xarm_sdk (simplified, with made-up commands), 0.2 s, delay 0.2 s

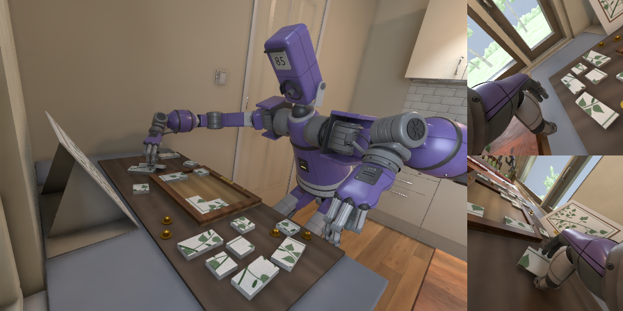R 616 -318 35, 16 28 -95, 46 83 32, 52, tips 15 13 125, 23 81 125, 6 80 125, -10 40 66. L 440 417 141, 0 0 -100, -99 -15 0, 56, tips 15 -11 124, 24 -82 126, 6 -83 125, -10 -40 66. Base. Camera 838 597 383, -54 -79 -30, -84 54 11
right.set_servo_cartesian([616.3, -317.5, 35.1, 161.3, 0.1, 150.9])
right.set_gripper_position(462)
right.move_thumb(15.4, 13.3, 124.7)
right.move_index(23.5, 80.7, 125.3)
right.move_middle(6.2, 80.3, 125.2)
right.move_ring(-10.1, 40.3, 66.4)
left.set_servo_cartesian([440.5, 416.9, 141.3, 179.8, 0.1, -81.5])
left.set_gripper_position(497)
left.move_thumb(15.2, -11.1, 124.3)
left.move_index(23.7, -82.0, 125.6)
left.move_middle(6.0, -82.5, 125.1)
left.move_ring(-9.9, -40.1, 66.1)
base.move(0.0, 0.0, 0.0)

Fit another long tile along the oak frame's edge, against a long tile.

right.set_servo_cartesian([617.1, -318.0, 33.0, 161.3, 0.2, 150.8])
right.set_gripper_position(349)
right.move_thumb(15.0, 21.6, 124.7)
right.move_index(23.5, 72.7, 125.3)
right.move_middle(6.1, 72.3, 125.2)
right.move_ring(-9.4, 40.3, 65.9)
left.set_servo_cartesian([440.1, 417.0, 141.5, 179.8, 0.1, -81.5])
left.set_gripper_position(498)
left.move_thumb(15.3, -11.0, 124.3)
left.move_index(23.8, -82.2, 125.6)
left.move_ring(-10.2, -40.1, 66.5)
base.move(-0.2, 0.1, 0.0)
